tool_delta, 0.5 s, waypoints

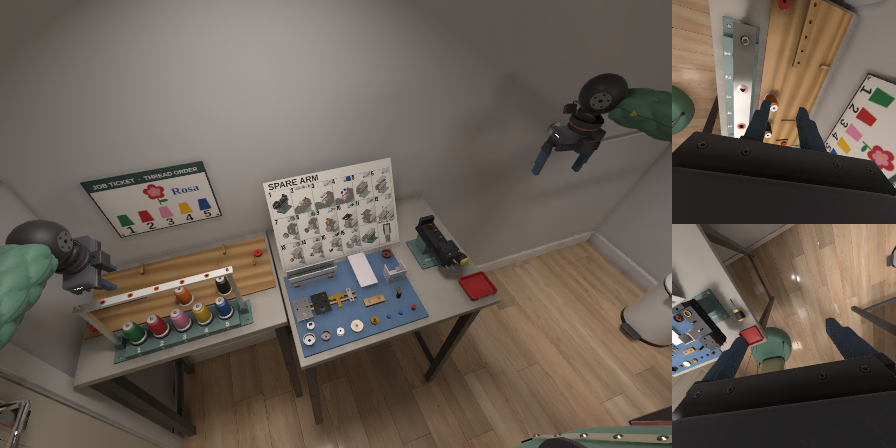R 612 533 716, 0 100 0, 99 0 13, 110. L -538 635 425, -5 95 30, -31 -30 90, 37. Base. Camera 1722, 0 73 69, 100 0 0

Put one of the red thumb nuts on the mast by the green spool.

R500501500500500500500 L621505609525504500500 B500500500
